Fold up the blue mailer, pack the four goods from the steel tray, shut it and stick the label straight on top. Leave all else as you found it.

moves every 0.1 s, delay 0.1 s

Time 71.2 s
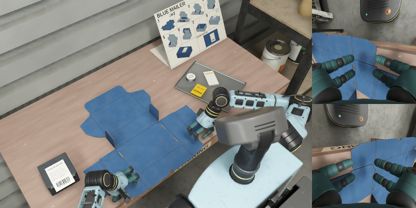C551 R542792437461587469432450446038t519473611i519527611m481527611r481473612e639742439 L472792381538587532432550446037t519527611i519474611m481474611r481527612e448736288

hold
hold
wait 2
R501501500
hold
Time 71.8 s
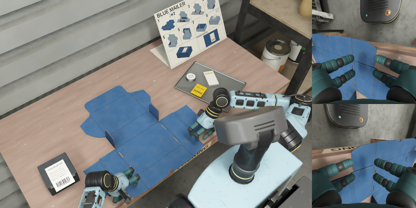C551 R543792437461587469432450446038t519473611i519527611m481527611r481473612e639742439 L473793381539587531432550446037t519527611i519474611m481474611r481527612e448735288

hold
hold
R502504499499500502500 L501504498501500498500
R503508499497500504500 L501509498503500496500
R503513499497500505500 L502513498504500495500
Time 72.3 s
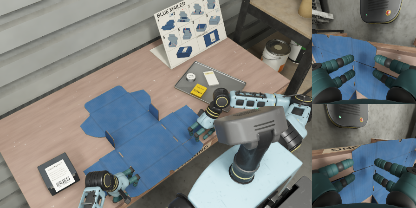C551 R543793437461587468433450446038t519473611i519527611m481527611r481473612e639742439 L473793381539586532433550446037t519527611i519474611m481474611r481527612e448735288

R502514499497500504500 L503514498
R499511498 L504511500502500498500
R497507496 L505507502
R496503495 L505503503
